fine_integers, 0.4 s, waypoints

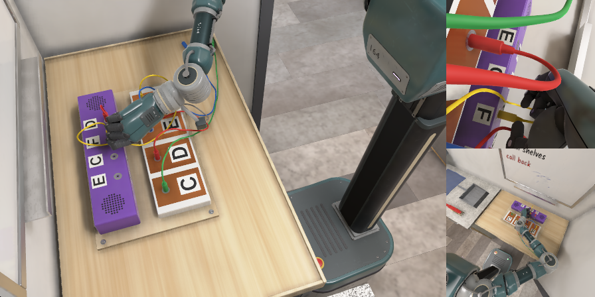R 661 -168 87, 71 -53 -47, 62 78 7, 11, tips 18 29 106, 17 66 108, 7 44 74, -10 40 66, -22 39 60. Base. Camera 619 458 824, -20 -54 -82, -93 35 -1
66124,-16755,8721,7305,19404,-3410,1067,1781,2887,10614,1743,6552,10781,656,4357,7406,-978,3999,6591,-2172,3893,5966,0,0,0

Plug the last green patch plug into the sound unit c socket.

61605,-18929,15620,5899,19748,-6957,1048,1758,2851,10618,1748,6516,10817,656,4408,7351,-981,4003,6576,-2159,3863,5963,0,1,-1
